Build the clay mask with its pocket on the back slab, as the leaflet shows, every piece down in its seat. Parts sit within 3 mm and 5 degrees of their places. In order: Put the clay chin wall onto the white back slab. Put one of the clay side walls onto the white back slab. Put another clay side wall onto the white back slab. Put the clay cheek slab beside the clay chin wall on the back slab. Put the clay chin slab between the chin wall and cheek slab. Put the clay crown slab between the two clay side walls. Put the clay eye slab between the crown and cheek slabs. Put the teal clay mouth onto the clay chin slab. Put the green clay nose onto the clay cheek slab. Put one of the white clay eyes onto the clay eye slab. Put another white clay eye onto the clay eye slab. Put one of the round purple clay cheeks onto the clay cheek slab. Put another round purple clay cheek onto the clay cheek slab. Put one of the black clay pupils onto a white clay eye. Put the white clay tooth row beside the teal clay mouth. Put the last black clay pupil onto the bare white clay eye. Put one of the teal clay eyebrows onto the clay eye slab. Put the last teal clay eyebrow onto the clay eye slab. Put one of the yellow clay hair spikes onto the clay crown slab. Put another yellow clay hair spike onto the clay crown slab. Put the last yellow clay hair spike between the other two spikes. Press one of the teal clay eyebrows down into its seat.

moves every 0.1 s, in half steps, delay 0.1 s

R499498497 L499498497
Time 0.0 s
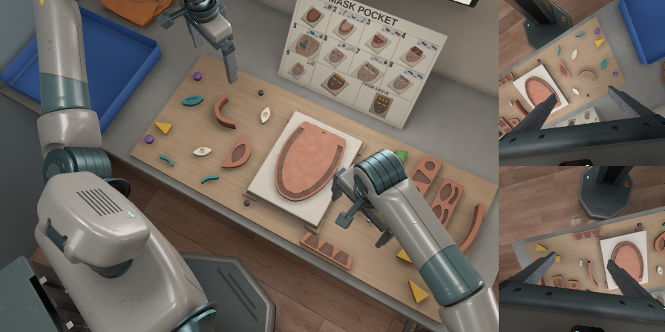C566 R540753325500600500438500578128e573697248 L460733421500600500438500578128e379679442

B500497505
B501488518
B503476535
B506465551
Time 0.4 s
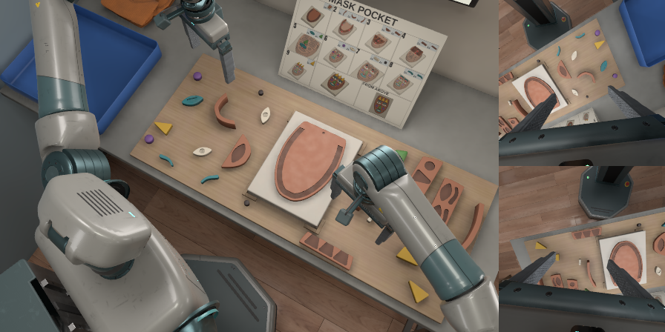C566 R540753328500600500435500576128e575697250 L457733421500600499435500576128e377679440

B507458562
B508454569
B508453570
B508456566
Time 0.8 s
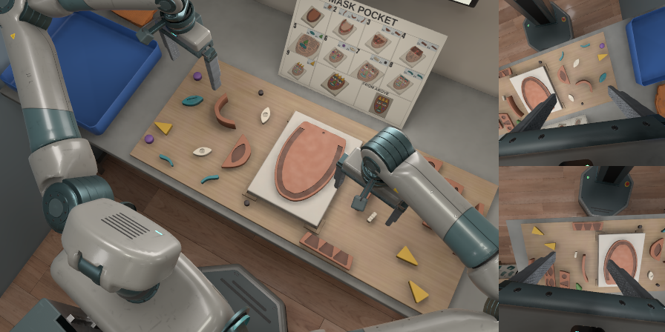C566 R544753337500600500423500563128e591697266 L446733414500600500423500563128e364679421

B506463557
B505472543
B502483525
hold
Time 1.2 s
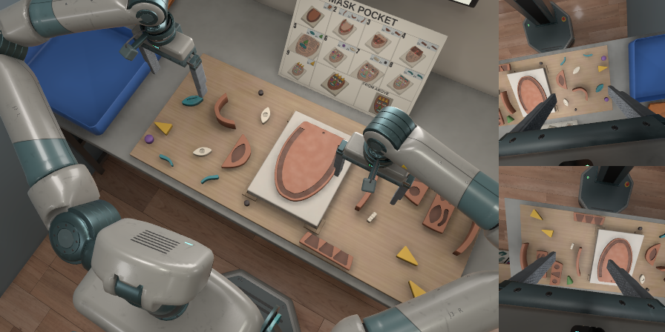C566 R546753346500600500414500551128e604697285 L438733408500600500414500551128e354679400

hold
hold
hold
hold
